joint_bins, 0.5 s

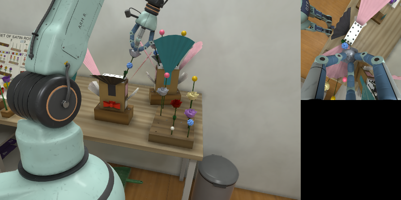R joints 49 26 75 21 87 -26, 381 -328 316, 6 34 -94, 89 -44 -10, 22, tips 0 -21 145, 16 9 145, -15 9 145. Torso joints 273. Base. Camera -524 -73 570, 83 -31 -47, -31 -95 7

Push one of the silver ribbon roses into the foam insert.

130 129 119 128 136 129 52 128 125 129 131 130 130 124 130 130 128 128 128 128
